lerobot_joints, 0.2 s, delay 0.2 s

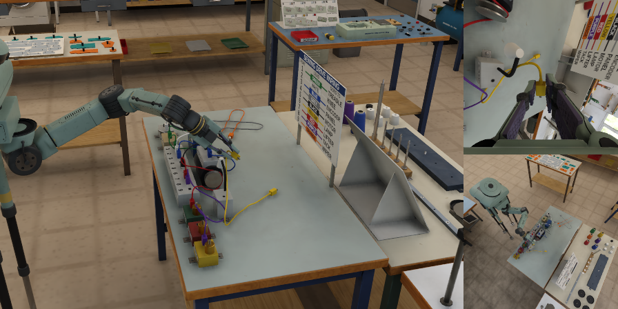R joints -24 110 80 82 -67 -86 13, 909 -162 221, 70 12 -71, 67 27 70, 18. Torso joints 579. Base. Camera 632 -1668 1060, 16 86 -49, 98 -18 1
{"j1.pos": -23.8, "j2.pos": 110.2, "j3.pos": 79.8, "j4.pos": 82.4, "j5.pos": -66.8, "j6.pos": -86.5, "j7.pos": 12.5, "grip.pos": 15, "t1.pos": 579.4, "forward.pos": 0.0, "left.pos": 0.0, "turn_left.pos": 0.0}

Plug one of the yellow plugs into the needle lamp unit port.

{"j1.pos": -25.5, "j2.pos": 109.4, "j3.pos": 79.7, "j4.pos": 88.6, "j5.pos": -61.4, "j6.pos": -85.5, "j7.pos": 24.2, "grip.pos": 7, "t1.pos": 579.1, "forward.pos": 0.1, "left.pos": 0.0, "turn_left.pos": 0.0}
